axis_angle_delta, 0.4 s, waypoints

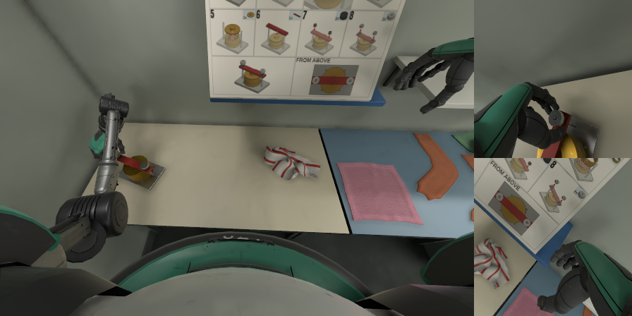R 419 -378 1193, 0 1 -100, 98 18 0, 65, tips 15 7 124, 21 86 126, 4 86 125, -13 87 122, -28 89 109. L 438 488 893, 0 0 -100, 50 -86 0, 30, tips 15 -24 125, 24 -69 125, 6 -69 125, -10 -39 64, -21 -39 58. Base. Head 2 55. Camera 79 3 1431, 55 2 -83, 4 -100 0

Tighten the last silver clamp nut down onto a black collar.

right thumb: 0.0 0.0 0.0; index: 0.0 0.0 0.0; middle: 0.0 0.0 0.0; ring: 0.0 0.1 0.0; little: 0.0 0.0 0.0
left position: 0.0 0.1 0.0; rotation: 0.00 0.00 -1.00 21.1; gripper: 0.9; thumb: 0.0 -0.7 0.0; index: 0.0 0.3 0.0; middle: 0.0 0.5 0.0; ring: -0.1 -0.1 0.2; little: 0.0 0.0 0.2
base: 0.0 0.0 0.0
head: 0.4 0.2
